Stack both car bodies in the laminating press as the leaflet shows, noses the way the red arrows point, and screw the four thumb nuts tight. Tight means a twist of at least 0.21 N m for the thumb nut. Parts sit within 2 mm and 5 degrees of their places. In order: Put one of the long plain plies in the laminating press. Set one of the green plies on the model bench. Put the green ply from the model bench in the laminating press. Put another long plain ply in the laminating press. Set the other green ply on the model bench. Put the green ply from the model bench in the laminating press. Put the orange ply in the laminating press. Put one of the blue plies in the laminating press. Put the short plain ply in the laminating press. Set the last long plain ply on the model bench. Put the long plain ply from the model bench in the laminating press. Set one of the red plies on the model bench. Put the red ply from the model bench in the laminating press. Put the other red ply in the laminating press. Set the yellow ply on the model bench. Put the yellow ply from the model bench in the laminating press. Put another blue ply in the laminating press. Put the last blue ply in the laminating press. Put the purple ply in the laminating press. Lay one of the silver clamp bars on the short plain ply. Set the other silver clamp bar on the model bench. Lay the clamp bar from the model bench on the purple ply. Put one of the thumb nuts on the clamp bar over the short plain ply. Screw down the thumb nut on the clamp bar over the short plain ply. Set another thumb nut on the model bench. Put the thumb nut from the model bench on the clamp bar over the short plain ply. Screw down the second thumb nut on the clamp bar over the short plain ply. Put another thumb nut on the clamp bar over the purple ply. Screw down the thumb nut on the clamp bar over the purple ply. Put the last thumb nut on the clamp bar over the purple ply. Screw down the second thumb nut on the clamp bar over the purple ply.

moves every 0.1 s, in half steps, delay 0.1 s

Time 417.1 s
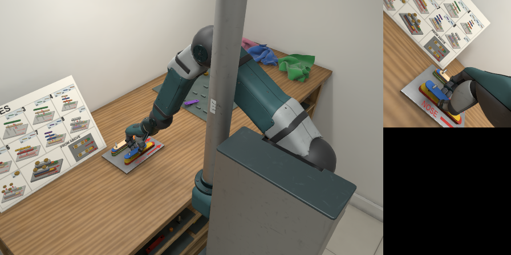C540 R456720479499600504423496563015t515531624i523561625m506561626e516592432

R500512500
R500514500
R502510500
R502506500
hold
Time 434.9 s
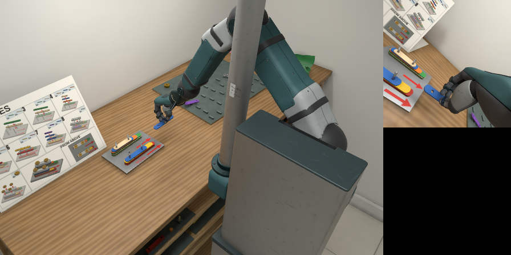C540 R478707505499600506430495571005t515538623i523556624m507560624e535583446

B450500499
B455500499
B461500499
B466500499
B473500500
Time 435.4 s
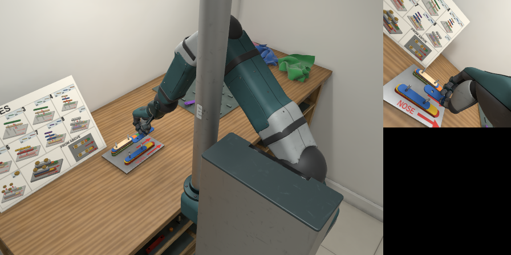C540 R460707485499600506430495571005t515538623i523556624m507560624e516583425

B479500500
B485500500
B491500500
hold
hold
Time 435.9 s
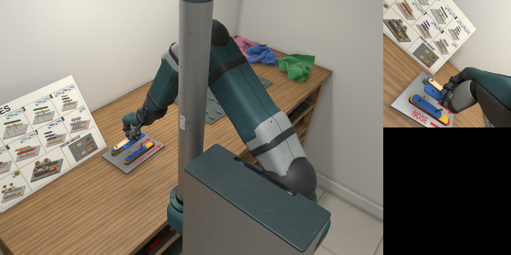C540 R454707479499600506430495571005t515538623i523556624m507560624e512583420

hold
hold
hold
hold
hold
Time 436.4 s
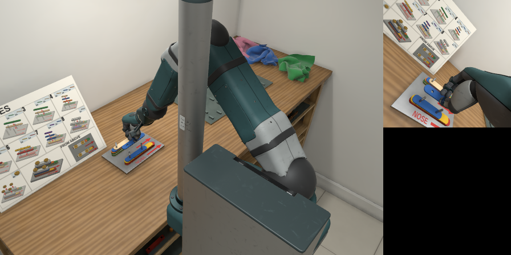C540 R454707479499600506430495571005t515538623i523556624m507560624e511583420

R505510497
R507522493502500502500
R507526493
R505522495
hold
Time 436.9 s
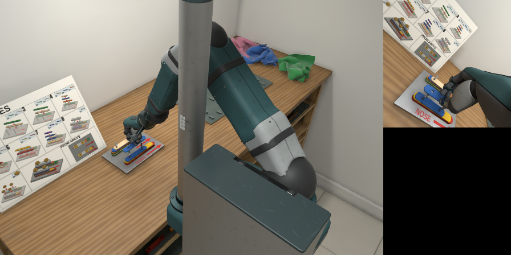C540 R455711478498600507430494571005t515538623i523556624m507560624e510586421

R500504500
R500500500
hold
hold
R500502500
R500504500
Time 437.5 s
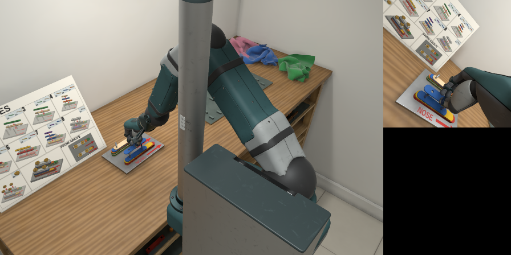C540 R455712478498600507430494571005t515538623i523556624m507560624e510586421

R500506500
R500506500
R500504500
R500502502
R500502500502500500500
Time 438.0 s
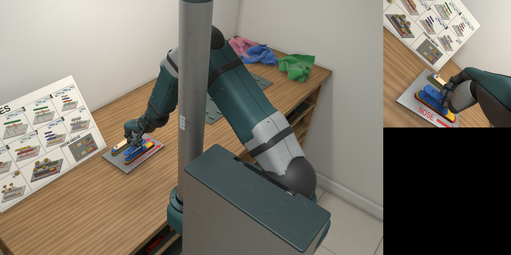C540 R455713478498600507430494571005t515538623i523555624m507560624e510587422

R502502498
hold
R500502500500500500500
hold
R500504500
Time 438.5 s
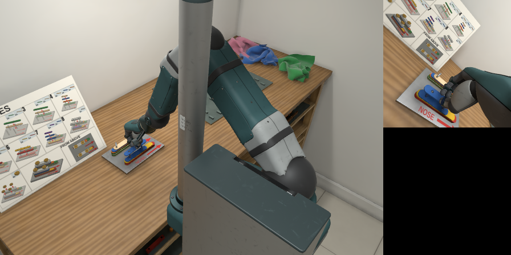C540 R455714478498600508430493571005t515538623i523555624m507560624e509587422

R500502500
hold
hold
R500506500
R500510500
R500512500
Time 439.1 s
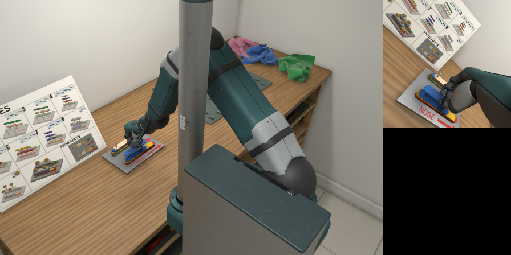C540 R455715478498600508430493571005t515538623i523555624m507560624e509588423

R500510500
R500510500
R500508500
hold
R498508500
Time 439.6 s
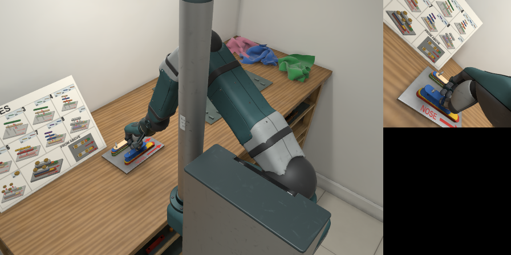C540 R455717478498600508430493571005t514538623i523555624m507560624e508590423

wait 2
R498506498
R499504496
hold
R500504498
hold
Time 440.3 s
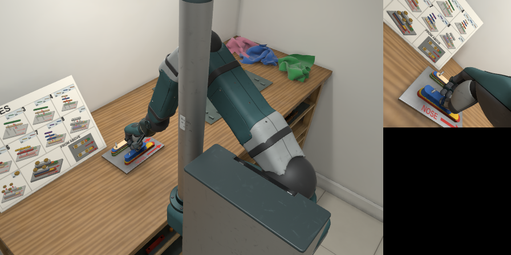C540 R455717477498600507430493571005t514538623i523555624m507560624e508590423

R502500500
R502500502
R499500504
hold
R498498502
R496498499
